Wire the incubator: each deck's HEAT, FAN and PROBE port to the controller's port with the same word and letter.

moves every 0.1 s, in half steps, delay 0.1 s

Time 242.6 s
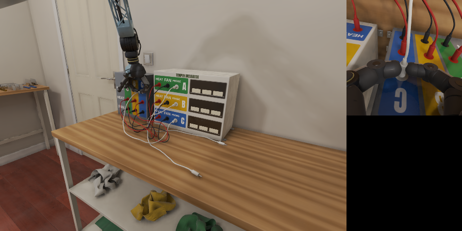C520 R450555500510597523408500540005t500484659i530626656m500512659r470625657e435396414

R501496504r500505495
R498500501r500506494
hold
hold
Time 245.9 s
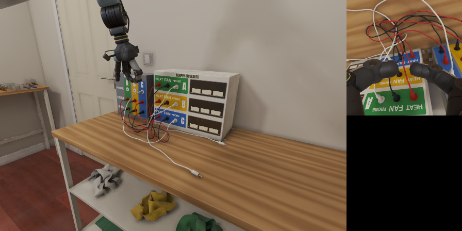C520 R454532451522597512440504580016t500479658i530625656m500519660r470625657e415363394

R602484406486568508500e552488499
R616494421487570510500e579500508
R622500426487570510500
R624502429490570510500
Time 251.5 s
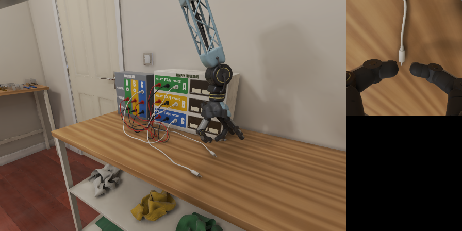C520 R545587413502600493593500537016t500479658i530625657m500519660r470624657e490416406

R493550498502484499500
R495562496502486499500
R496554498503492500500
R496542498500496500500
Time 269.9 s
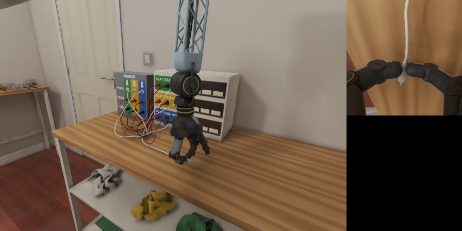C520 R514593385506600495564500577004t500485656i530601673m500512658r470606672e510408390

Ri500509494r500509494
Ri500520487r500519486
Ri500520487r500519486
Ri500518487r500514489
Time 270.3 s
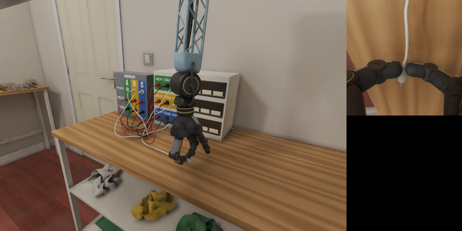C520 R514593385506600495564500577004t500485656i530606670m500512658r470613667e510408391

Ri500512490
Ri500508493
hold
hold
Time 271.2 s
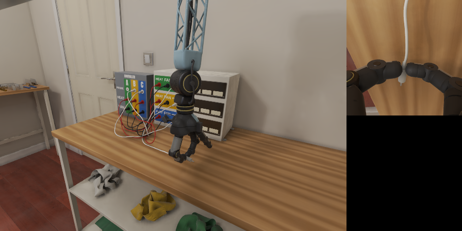C520 R513589386506600495564500577004t500485656i530626656m500512658r470625657e509406391

R465412544498494501500
R449400546497482502500
R437392550497472502500
R432390549494466502500
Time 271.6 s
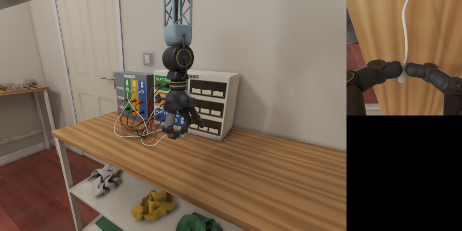C520 R505570395505600495557501582004t500485656i530626656m500512658r470625657e493389394

R430392547494462502500
R432394549491458502500
R432396546491458502500
R427400550493456500500e379426476
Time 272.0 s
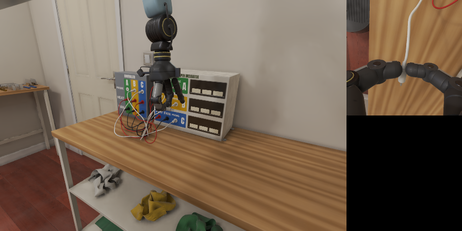C520 R491548405506600493532505595004t500485656i530626655m500512658r470625657e466369395

R421406552493454500500e390436470
R410426560492452499500e389456478
R393452568492450499500e387480490
R382476573490448497500e391500502
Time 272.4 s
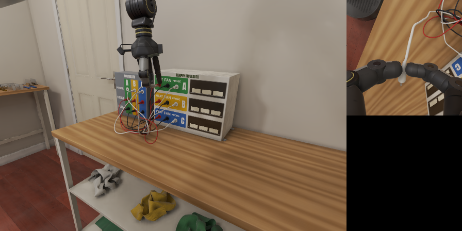C520 R473530417509599491499510600004t500485656i530626655m500512658r470625657e442355389

R380492573490448497500e398514507
R380498573492448496500e404522509
R380502573493448498500e409524508
R386506581495450496500e418532511
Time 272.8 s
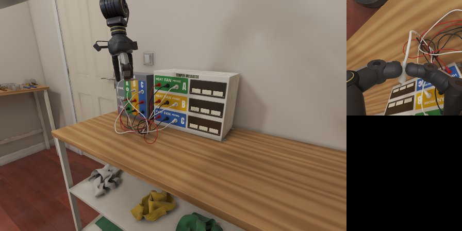C520 R448528432515598489462516591004t500485656i530626655m500512658r470625657e420357390

R394516589495450496500e429544518
R414528602496452495500
R434538615496454495500
R450546623496458495500
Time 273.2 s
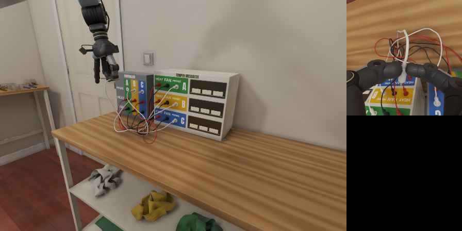C520 R427532451522597491434522571004t500485656i530626655m500512658r470625657e405366394

R459552626498460497500
R464552625500462497500
R465552624502466496500
R472550619503476498500
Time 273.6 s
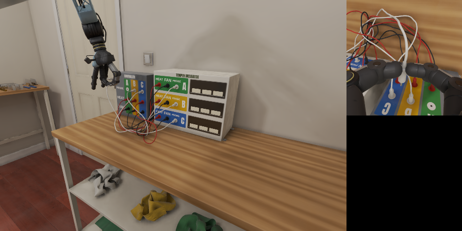C520 R418542477527596495417526549004t500485656i530626655m500512658r470625657e401385404

R482550613
R499544598503498500500
R510540580
R520530560
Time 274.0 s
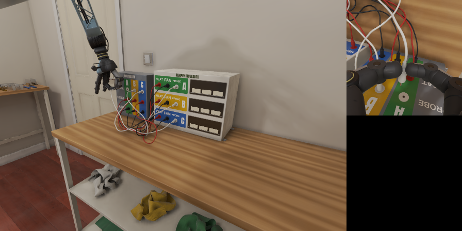C520 R415552499529596497414527543004t500485656i530626655m500512658r470625657e402408413

R521522542
R516512525
hold
hold
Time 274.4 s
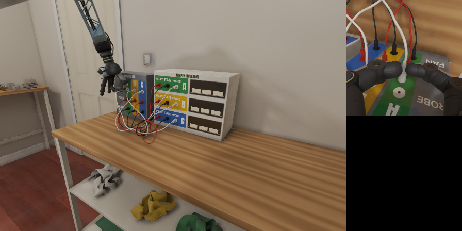C520 R418556507528596498414527543004t500485656i530626655m500512658r470625657e406420417

R502500499
hold
R506500505
R511498514501498502500
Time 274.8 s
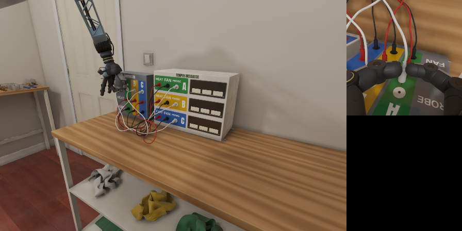C520 R418556507528596498414526543004t500485656i530626655m500512658r470625657e407420417

R514498519
R514500515
R510500513
R507498512
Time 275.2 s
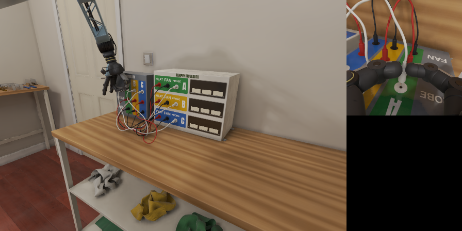C520 R421556511528596499413526543004t500485656i530626655m500512658r470625657e409422417

R506496511504498499500
R504494509508496497500
R503492508509494496500
R503490510509494496500
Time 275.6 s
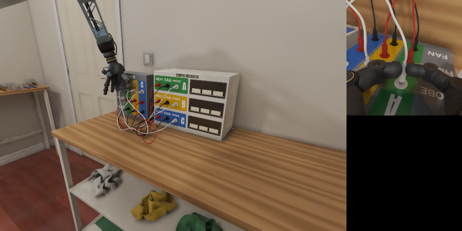C520 R421556512529596502413525542004t500485657i530626655m500512658r470625657e409422417

R506488515509492496500
R510488520509490496500
R509490518508492497500
R510490523
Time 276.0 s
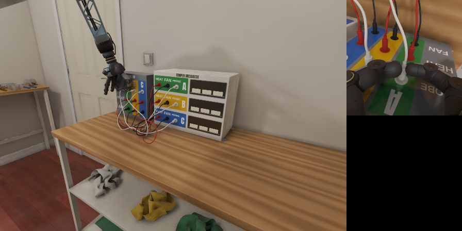C520 R422555514531595509411526538004t500484657i530626655m500512659r470625657e407419417

R509492518
hold
R506494511
R502496506
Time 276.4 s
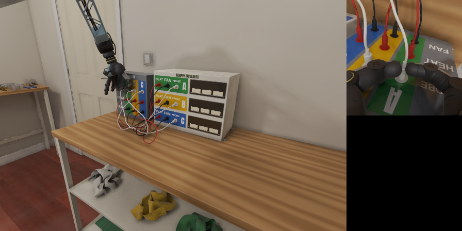C520 R423555515531594510411526538004t500484658i530626655m500512659r470625657e407420417

R501498504
hold
hold
R504498502t500513492m500479487r500501499
R503498500t500503498m500494497
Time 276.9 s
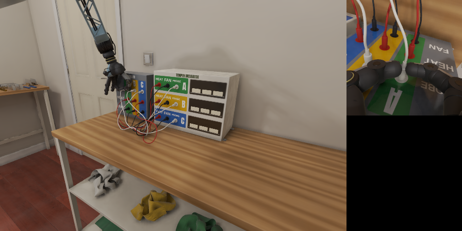C520 R423556515532594510411526538004t500484658i530626655m500512659r470625657e406419417

Rt500499500m500499500r500501500
R500496497m500501500
R492478489t500499500
R476456475m500500499r500501499e472448483
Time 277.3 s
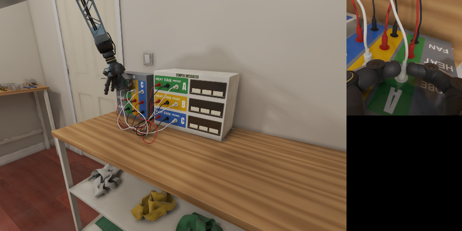C520 R423555515531594511411525538007t500483658i530626655m500513660r470624658e406418416

R460444453t500496500m500503500
R450446430500502503500t500493500i500499501m500507500
R451442422503504508500t500491500m500511501
R457436422504506512500t500489500m500512501
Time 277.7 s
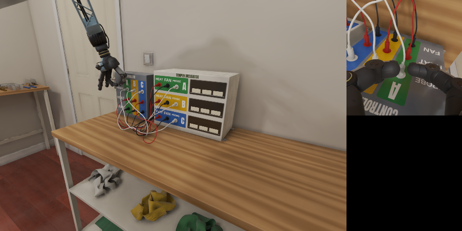C520 R415546506531595511411524538012t500480658i530626656m500516659r470623659e399404411

R463438430505508514500t500490500m500511500
R468448444504508512500r500502498
R477462460502504509500m500504500
R484474472499502506500
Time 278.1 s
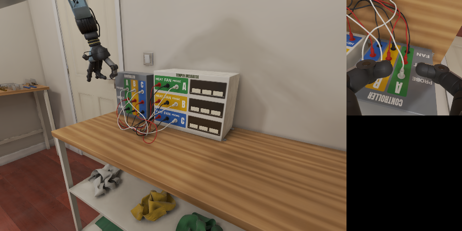C520 R407533492523596514411515543036t500469658i530625656m500529660r470623659e397383402

R494486485r500503497
hold
R500500500
hold
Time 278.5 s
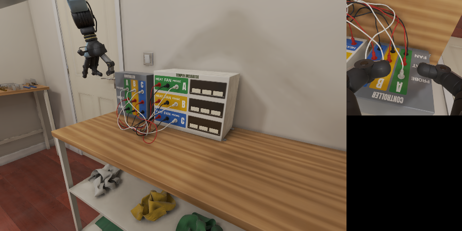C520 R405530488521597514411513544039t500467658i530625656m500530660r470622659e397378399

hold
hold
hold
hold
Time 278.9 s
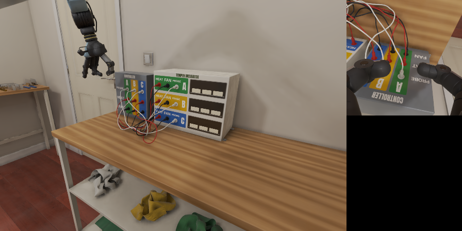C520 R405530488521597514411513544039t500467658i530625656m500530660r470622659e397378400

hold
hold
hold
hold
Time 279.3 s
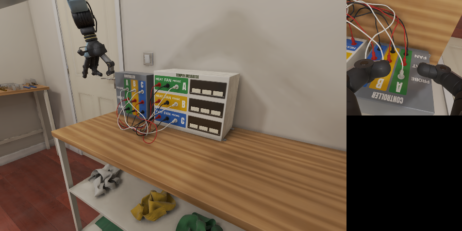C520 R405530488521597514411513544039t500467658i530625656m500530660r470622659e397378400

done
